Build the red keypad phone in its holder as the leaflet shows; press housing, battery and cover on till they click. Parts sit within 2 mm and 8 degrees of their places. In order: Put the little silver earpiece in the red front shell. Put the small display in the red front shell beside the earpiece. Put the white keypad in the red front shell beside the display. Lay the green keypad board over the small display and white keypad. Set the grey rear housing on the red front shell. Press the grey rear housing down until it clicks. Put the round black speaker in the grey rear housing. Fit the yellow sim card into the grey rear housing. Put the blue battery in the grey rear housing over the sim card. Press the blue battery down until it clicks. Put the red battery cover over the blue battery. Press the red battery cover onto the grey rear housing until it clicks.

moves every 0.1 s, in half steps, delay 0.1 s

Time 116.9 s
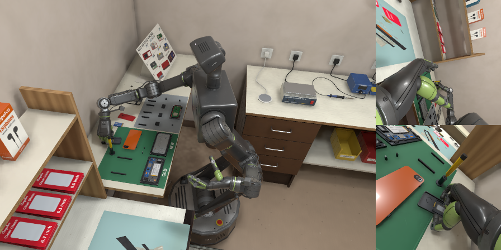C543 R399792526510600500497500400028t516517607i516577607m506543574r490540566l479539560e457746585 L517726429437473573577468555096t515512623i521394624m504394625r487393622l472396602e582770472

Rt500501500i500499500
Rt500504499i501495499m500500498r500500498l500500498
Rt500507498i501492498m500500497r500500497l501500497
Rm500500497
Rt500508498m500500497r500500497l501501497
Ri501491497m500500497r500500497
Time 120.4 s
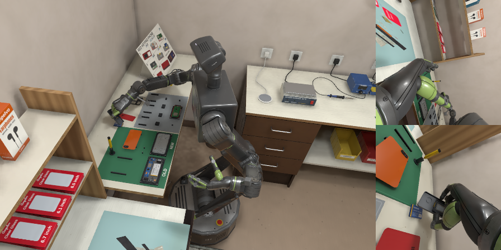C543 R401776560443582496460468414027t516519607i516575608m506545563r490543555l478542551e495754628 L518726429437473573577468555096t515512623i521394624m504394625r487393622l472396602e582770472

B496504497
B491512493
B484521488
B478529484
B473536479
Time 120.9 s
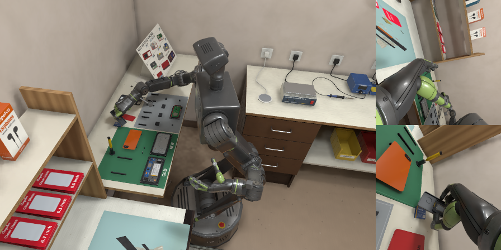C543 R407776558443582497458468415027t516519607i516575608m506545563r490543555l478542551e501754625 L520726424439473575579468553096t515512623i521394624m504394625r487393622l472396602e585770467

R504496496 B469542476
B465547473
B462550471
B461552470
B462552470
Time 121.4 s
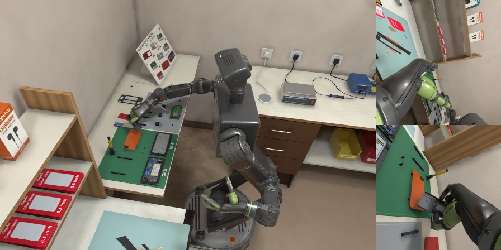C543 R433776547443582503450468420027t516519607i516575608m506545563r490543555l478542551e531754605 L531726402447473580584468544096t515512623i521394624m504394625r487393622l472396602e599770440

B463551470
B464549472
B466546475
B470541477
B475535479
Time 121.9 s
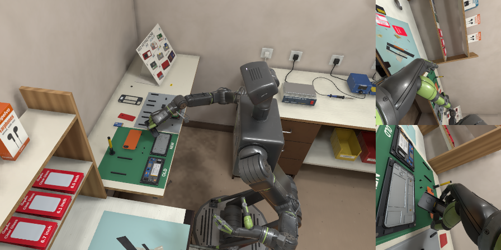C543 R458776534443582509441467426027t516519607i516575608m506545563r490543555l478542551e562754579 L541725380456473586588468535096t515512623i521394624m504394625r487393622l472396602e612771407

B480527484
B486518489
B492509494
hold
hold
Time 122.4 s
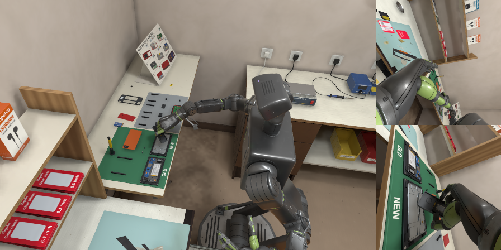C543 R468775525444582512438468428027t516519607i516575608m506545563r490543555l478542551e577754565 L544726367460473588590468531096t515512623i521394624m504394625r487393622l472396602e617770391

hold
hold
hold
hold
hold
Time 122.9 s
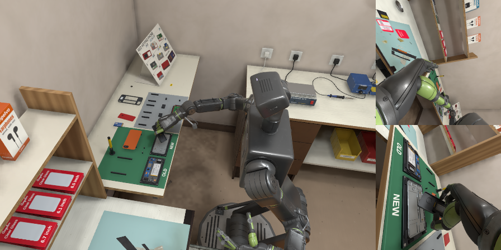C543 R468776526444582512438468428027t516519607i516575608m506545563r490543555l478542551e577754566 L543726368460473588590468531096t515512623i521394624m504394625r487393622l472396602e617770392

hold
R502500514492508496500
R507500530484516490500
R516502553476526483500
R520504571469536477500
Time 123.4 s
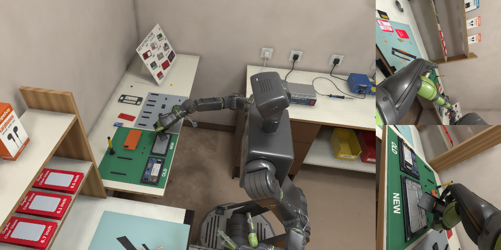C543 R470776532451587509428465440027t516519607i516575608m506545563r490543555l478542551e580753567 L543726368460473588590468531096t515512623i521394624m504394625r487393622l472396602e617770392

R524506583469542473500
R525506589471546471500
R527506593473546471500
R529506597477542473500
R531508601481540473500
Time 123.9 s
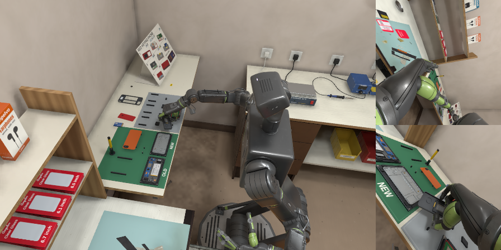C543 R478778554475597499405475480027t516519607i516575608m506545563r490543555l478542551e585748570 L543726368460473588590468531096t515512623i521394624m504394625r487393622l472396602e617770392

R531508601483538473500
R533510599487534476500
R533512597491528480500
R528518581494520484500
R520522561498514490500
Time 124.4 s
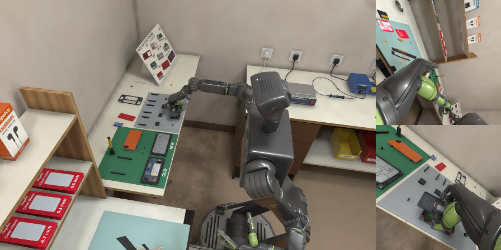C543 R488782582494599490401496514027t516519607i516575608m506545563r490543555l478542551e589741575 L543726368460473588590468531096t515512623i521394624m504394625r487393622l472396602e617770392

R513524534500508494500
R506522514500504496500
R500514504
R498508500
hold
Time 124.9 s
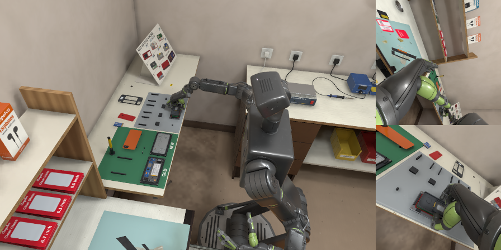C543 R491787589498599489402500520027t516519607i516575608m506545563r490543555l478542551e589741574 L543726368460473588590468531096t515512623i521394624m504394625r487393622l472396602e617770391

hold
R498500498
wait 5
R498496498
hold
hold
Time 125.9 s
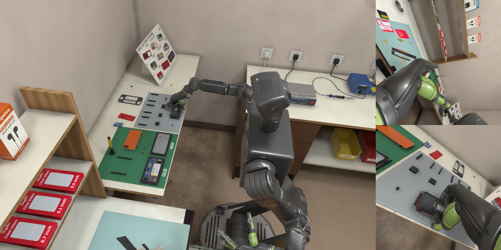C543 R491788589498599489402500519027t516519607i516575608m506545563r490543555l478542551e589741574 L543726368460473588590468531096t515512623i521394624m504394625r487393622l472396602e617770391

hold
R498500498502502500500
R498504496502504500500
hold
R498502498
hold
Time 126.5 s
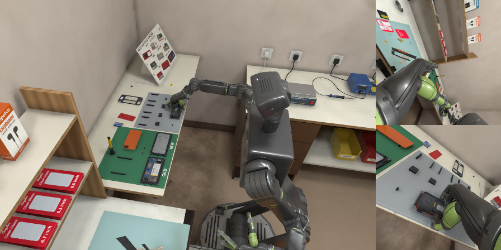C543 R491788588498599490402500521027t516519607i516575608m506545563r490543555l478542551e589741574 L543726368460473588590468531096t515512623i521394624m504394625r487393622l472396602e617770391

R498500498
hold
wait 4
R500500498
hold
R500500500
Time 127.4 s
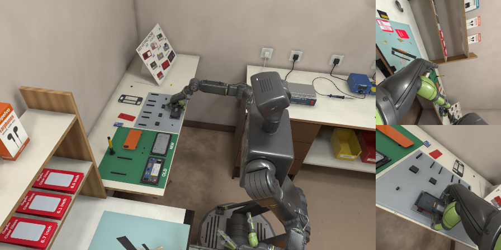C543 R491789588498599490402500521027t516519607i516575608m506545563r490543555l478542551e589742574 L543726368460473588590468531096t515512623i521394624m504394625r487393622l472396602e617770391

hold
R498502500
hold
hold
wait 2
R498496498
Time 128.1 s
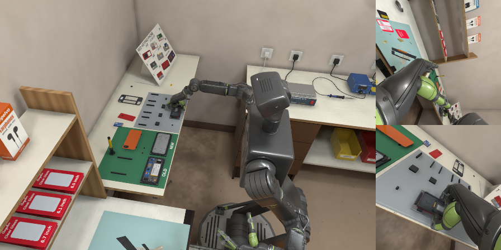C543 R491789589498599490402500521027t516519607i516575607m506545563r490543555l478542551e589742574 L543726368460473588590468531096t515512623i521394624m504394625r487393622l472396602e617770392

R498492498
R498494498
hold
R498500498
hold
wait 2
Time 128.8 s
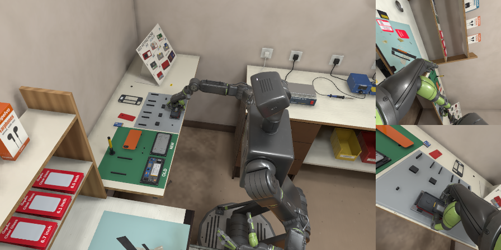C543 R491788588498599490402500521027t516519607i516575608m506545563r490543555l478542551e589741574 L543726368460473588590468531096t515512623i521394624m504394625r487393622l472396602e617770392

hold
R498500498498500500500
hold
R498500500
R498500500
R498500498
hold
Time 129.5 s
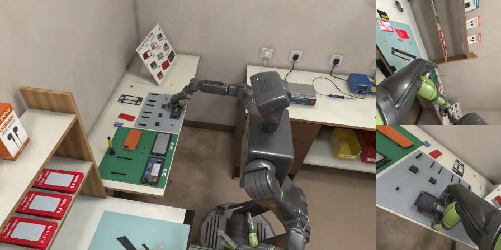C543 R491789589498599489402500521027t516519607i516575607m506545563r490543555l478542551e589742574 L543726368460473588590468531096t515512623i521394624m504394625r487393622l472396602e617770391

hold
Rt501507498i501494498
Rt500502500i500498500
Rt499499500i500501500
Rt499497501i500503500
hold
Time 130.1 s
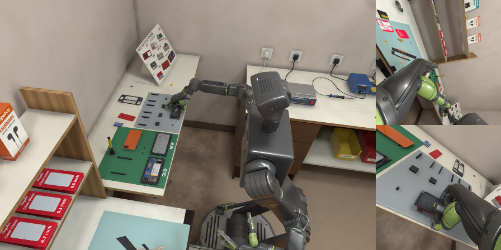C543 R491789588498599489402500521027t515518607i516575608m506545563r490543555l478542551e589742574 L543726368460473588590468531096t515512623i521394624m504394625r487393622l472396602e617770391

Rm500499504r500499502l500499501
Rt501499500m500498507r500498506l501497503
Rt501500499m500498508r500499505l501498506
Rm500500506r500499507l501499503
Rm500500504l500500502
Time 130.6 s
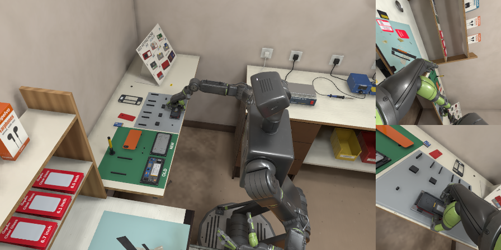C543 R491789588498599489402500521030t516516608i516578608m506543570r490541560l478540554e589742574 L543726368460473588590468531096t515512623i521394624m504394625r487393622l472396602e617770391

Rr500499504l500500502
Rr500500502
Rm500500501
Rr500500501l500500502
R498498498502500500500
R498496498506498498500
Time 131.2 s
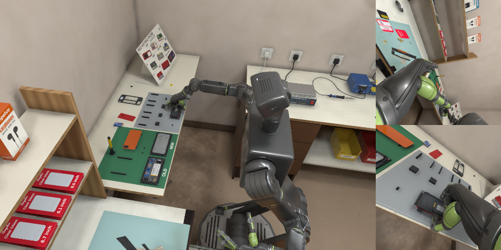C543 R491789588498599489402500521030t516516607i516578608m506543574r490540566l478540558e589742574 L543726368460473588590468531096t515512623i521394624m504394625r487393622l472396602e617770391

R498496498512498498500
R498496498516498498500
R498498498512498496500
R498498498506498498500
R498500498
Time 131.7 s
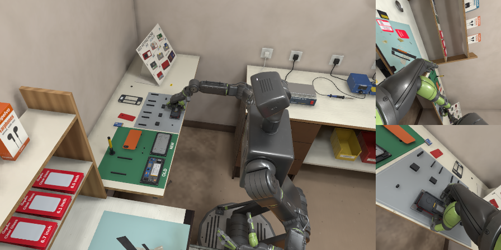C543 R491788589500600499402500519030t516516607i516578608m506543574r490540566l478540559e589741574 L543726368460473588590468531096t515512623i521394624m504394625r487393622l472396602e617770391

R498500500502500500500
hold
hold
Rt500505499i500494500l501499501
R498500498t500504500i500499500
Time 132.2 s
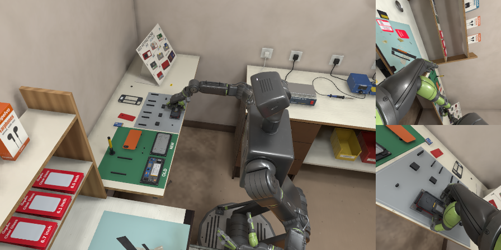C543 R491789589499600500402499519030t516516607i516578608m506543574r490540566l478540559e589741574 L543726368460473588590468531096t515512623i521394624m504394625r487393622l472396602e617770392

R498500500t500504499i500496499m500500499r500500499l501500499
R498500500t500499500i500495500m500501500r500501500l501500500
R498500500500500498500i501495500r500501500l500500501
R498502500t500502500i500499500l500500501
R500506498t500507499i500498499m500500498r500500498l500500498
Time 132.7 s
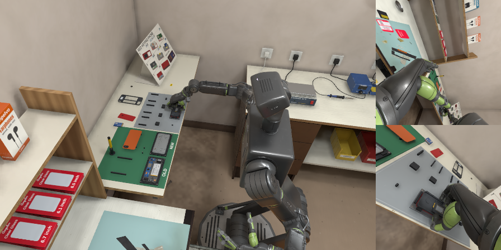C543 R491789589500600500402500519027t516516607i517572608m506544574r490541566l479539560e589741574 L543726368460473588590468531096t515512623i521394624m504394625r487393622l472396602e617770392

R500512498t501510498i501495498m500500497r500500497
R498516498i501493498m500500497l501500497
R498518498m500500497r500500497l501500497
R498522498m500500497r500500497
R498526500m500500497r500500497l500500498
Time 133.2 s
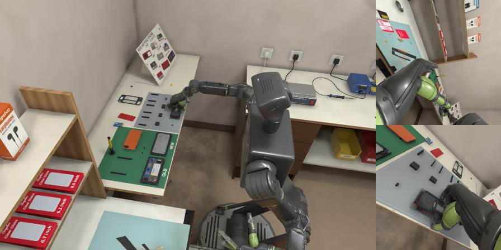C543 R491789589499600500402499519026t516518607i517574606m506544570r490541562l479539556e589741574 L544726368460473588590468531096t515512623i521394624m504394625r487393622l472396602e617770392

R498528498t500509498m500500497r500500497l500500498
R498532498
R498536498m500500497r500501497l500501498
R498540498
Rm500500497l500501498
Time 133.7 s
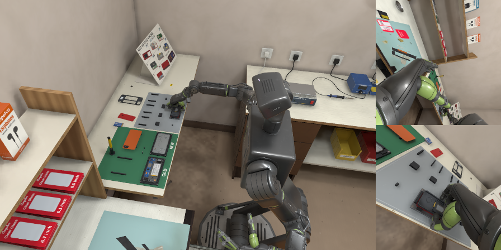C543 R491789589499600501402499519027t517518607i517574605m506544566r490541558l479540553e588742574 L544726367460473588590468531096t515512623i521394624m504394625r487393622l472396602e617771391

Rm500501498r499501498
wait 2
R500530498m500500499r500501499l500501499
R500524498
R498516498
R498510498
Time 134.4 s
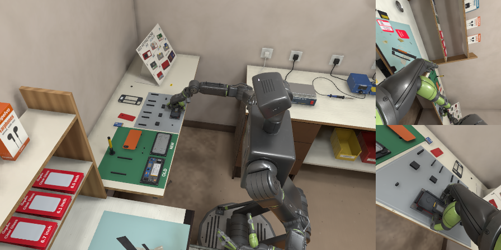C543 R491790589499600501402499519027t517517607i517574605m506545563r490542556l478541551e588742574 L543726368460473588590468531096t515512623i521394624m504394625r487393622l472396602e617771391

R498506498
R498500498
R498498498
R498494498
R498492498
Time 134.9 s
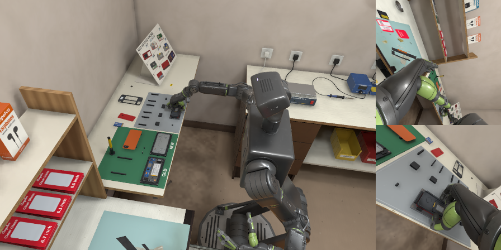C543 R491789589500600500402500519027t517518607i517574607m506545562r490543556l478542550e589741574 L543726368460473588590468531096t515512623i521394624m504394625r487393622l472396602e617771391

R496488500
R496478508t500509498i500497500
R498474514t500509498i500497500
R498484510t500509498i500496500
Rt500507499i500496500
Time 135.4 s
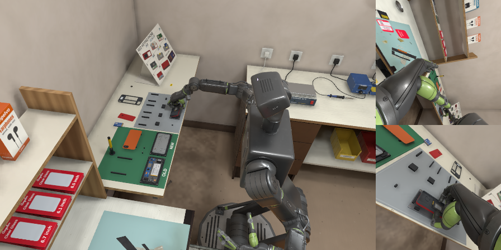C543 R491785590500600500402500519015t517525605i518565605m506545562r490543556l478542550e589739575 L543726368460473588590468531096t515512623i521394624m504394625r487393622l472396602e617770391

Rt500499501i499504502m500499504r500499503l501499503
Rt500498502i499505502m500499509r500498507l501498506
R496500500m500499508
Rm500500506
Rm500500504r500500502l500500502
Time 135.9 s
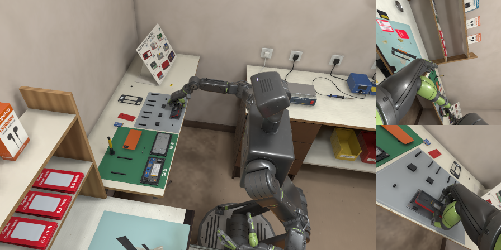C543 R491785591500600500402500519015t517525607i517567607m506544570r490541562l479540556e589739575 L543726368460473588590468531096t515512623i521394624m504394625r487393622l472396602e617770391

R498498498m500500503r500500502l500500502
Rr500500502
R498496502t500501500r500500502l500500502
R500492512r500500502
R501490520
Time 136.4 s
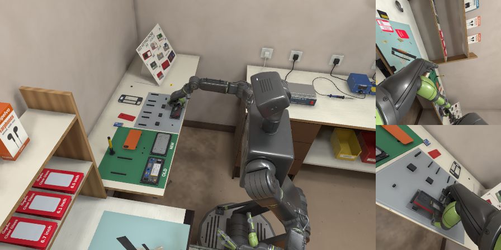C543 R491784591500600500402500519015t517525607i517568607m506544574r490541565l478539559e589739575 L543726368460473588590468531096t515512623i521394624m504394625r487393622l472396602e617770392

R500492514
R500496506
hold
hold
R498498500
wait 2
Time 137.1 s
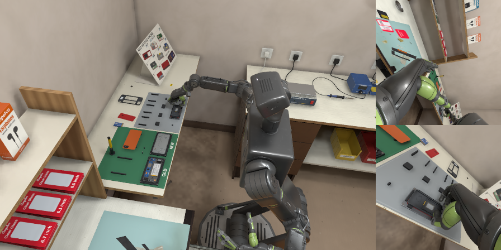C543 R492783594500600500402500519015t517526607i517568607m506544574r490541566l478539559e589738576 L543726368460473588590468531096t515512623i521394624m504394625r487393622l472396602e617770391

R498498500504504502500t500502499i500498500
R498494502506508506500
R498490504512514512500t500504499i501496499m500500498r500500498l501500498
R496486508517520519500t500501500i500499500m499500500r500499500l501500500
R492484512523530531500t500503499i500497499m500500499r500500499l501500499
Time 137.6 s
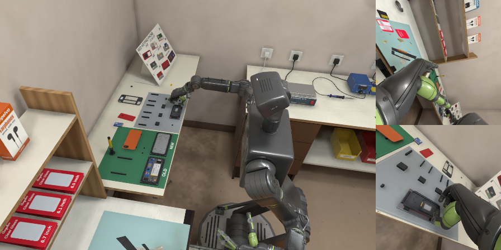C543 R491782596494600507404492527010t518529606i518565607m506544573r490541565l479539558e592737576 L543726368460473588590468531096t515512623i521394624m504394625r487393622l472396602e617770391

R490482516527536541500t500499500i500499500m500500501r500500501l500500501e533550475
R488480516527538545500t500499501i500500501m500500501
R489480518525536545500t500499501i500501501
R494486516517528537500
R496492510511518524500
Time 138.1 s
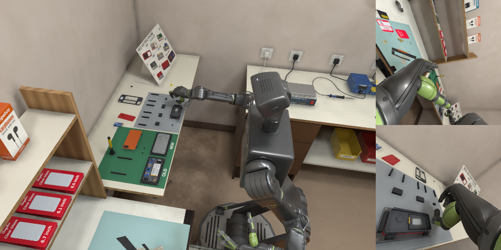C543 R488776602463585537430448549010t517529606i518565608m506543574r490540566l479539559e599757564 L543726368460473588590468531096t515512623i521394624m504394625r487393622l472396602e617771391

R496496504506510512500
hold
hold
R498500500
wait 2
B501498501
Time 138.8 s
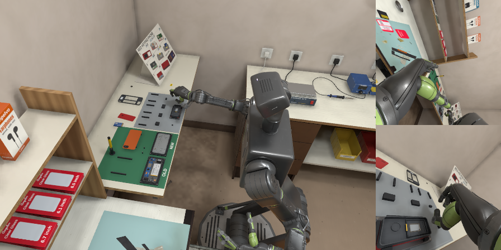C543 R488776603460582541435443551010t517529606i518565608m506543574r490540566l479539559e598761561 L543726368460473588590468531096t515512623i521394624m504394625r487393622l472396602e617771391

B504491504
B509482509
R496504506500500500500 B515473514
B519464518
B523454522
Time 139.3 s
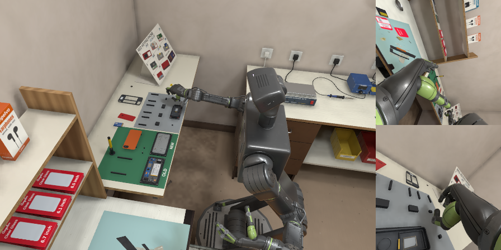C543 R480776609458582539434443549010t517529606i518565608m506543574r490540566l479539559e593761568 L543725377457473586589468534096t515512623i521394624m504394625r487393622l472396602e616771399

B526449524
B528447526
B530445527
B531444528
B531443529
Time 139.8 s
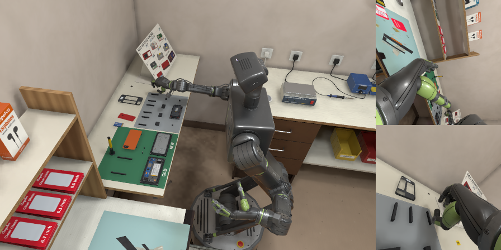C543 R454775628455582536429443542010t517529606i518565608m506543574r490540566l479539559e571762598 L540726402449473582585468542096t515512623i521394624m504394625r487393622l472396602e611771432

B530444528
B528447526
B526452524
B523458521
B519464518
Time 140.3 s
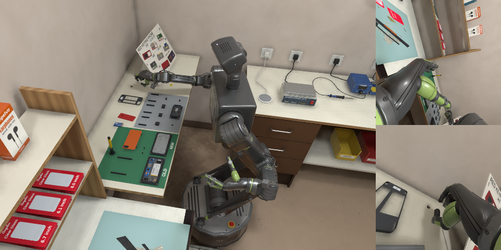C543 R426776646451582530425443535010t517529606i518565608m506543574r490540566l479539559e545761628 L534726430441473576580468551096t515512623i521394624m504394625r487393622l472396602e601771467

R500498496 B514472514
B509481509
B505491504
hold
hold
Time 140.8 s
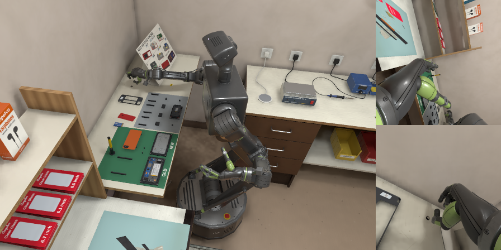C543 R415776652450582528424443532010t517529606i518565608m506543574r490540566l479539559e532761640 L531726441438473574578468554096t515512623i521394624m504394625r487393622l472396602e596771482

hold
hold
hold
hold
hold
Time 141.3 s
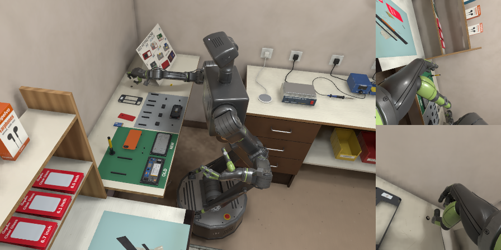C543 R415776652450582529424443532010t517529606i518565608m506543574r490540566l479539559e532761640 L531726440438473574578468554096t515512623i521394624m504394625r487393622l472396602e596771482

hold
R496504500494504494500
R494510506486508486500
R488518516479514475500
R485524520471518467500
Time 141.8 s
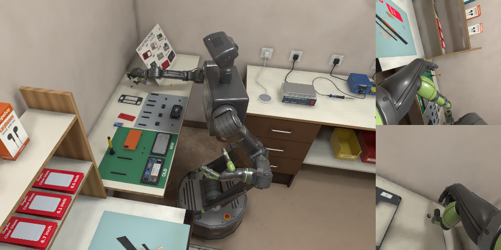C543 R415778653458587524422451539010t517529606i518565608m506543574r490540566l479539559e530760641 L531726440438473574578468554096t515512623i521394624m504394625r487393622l472396602e596771482

R485526520469522461500
R485526518473522461500
R488522514477518467500
R490518512483514473500
R494512508491510482500
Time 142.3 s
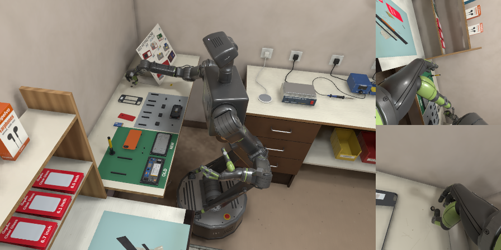C543 R412786657492600505422491562010t517529606i518565608m506543574r490540566l479539559e512755640 L531726440438473574578468554096t515512623i521394624m504394625r487393622l472396602e596771482

R496506504494506490500
R498502502496504494500
R498502500
hold
hold
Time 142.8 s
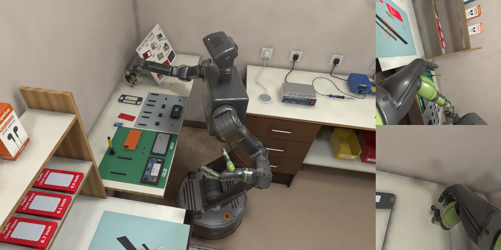C543 R412788658500600500424500565010t517529606i518565608m506543574r490540566l479539559e506753637 L531726440438473574578468554096t515512623i521394624m504394625r487393622l472396602e596771482

hold
R498512500
R498524500
R498528500
R498524500
R498516498
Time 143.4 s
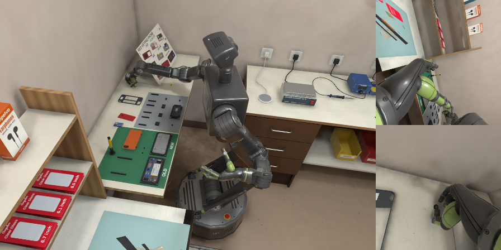C543 R412793658500600500424500565010t517529606i518565608m506543574r490540566l479539559e506754636 L531726440438473574578468554096t515512623i521394624m504394625r487393622l472396602e596771482

R500508498
R500502498
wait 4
Rt500505500i500495500
hold
Ri500495500
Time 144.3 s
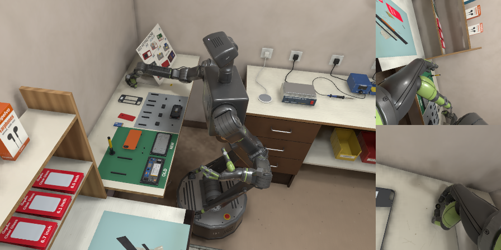C543 R412795658500600500424500565009t517530606i518564608m506543574r490540566l479539559e506755636 L531726440438473574578468554096t515512623i521394624m504394625r487393622l472396602e596771482

Rt500502500i501495500
Ri501495500
Rt500497500i500499500
Rt500500498i500498498m500500499r500500499l500500499
Rt501502498i500498498m500500497r500500497l500500497
